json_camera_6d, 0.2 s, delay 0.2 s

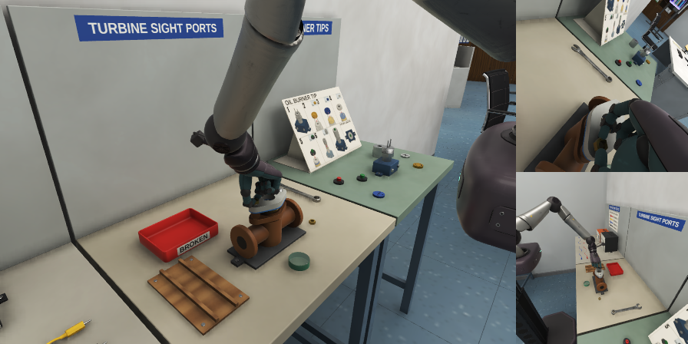R -3 75 750, 1 91 40, 57 -34 75, 4, tips 17 33 106, 22 59 108, 6 44 64, -10 41 57, -22 40 52. Base. Camera 505, -1 -92 -40
{"arm": {"position": [-0.003, 0.075, 0.750], "rotation": [-0.820, -0.223, 0.527, 0.572, -0.337, 0.748], "gripper": 0.004, "thumb": [0.017, 0.033, 0.106], "index": [0.022, 0.059, 0.108], "middle": [0.006, 0.044, 0.064], "ring": [-0.010, 0.041, 0.057], "little": [-0.022, 0.040, 0.052]}, "base": [0.000, 0.000, 0.000]}

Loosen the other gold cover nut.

{"arm": {"position": [-0.005, 0.074, 0.754], "rotation": [-0.913, 0.175, -0.367, -0.407, -0.363, 0.838], "gripper": 0.000, "thumb": [0.020, 0.041, 0.101], "index": [0.021, 0.048, 0.102], "middle": [0.006, 0.045, 0.063], "ring": [-0.011, 0.042, 0.056], "little": [-0.022, 0.042, 0.051]}, "base": [0.000, 0.000, 0.000]}
